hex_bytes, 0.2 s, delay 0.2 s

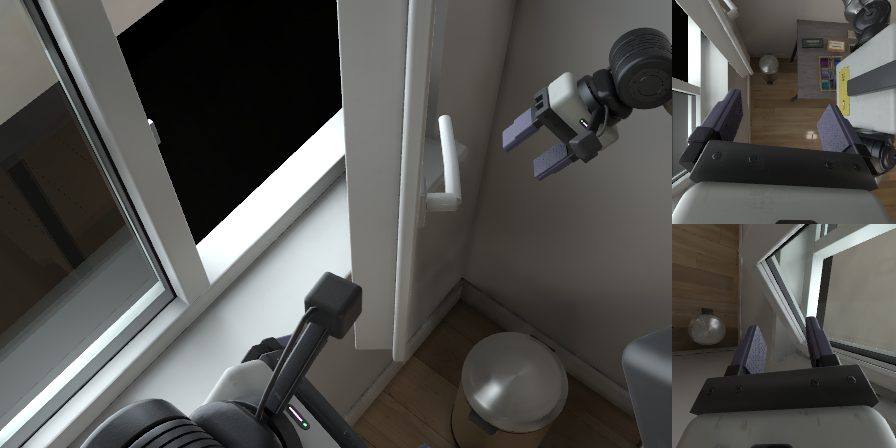R 213 827 618, -68 72 -14, -72 -62 31, 50. L -12 515 172, 51 72 48, 66 3 -75, 94. Camera 2167, -4 85 53, 100 4 0

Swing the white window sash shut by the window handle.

90B9C86BE7CC7856D676B800800800800800800000
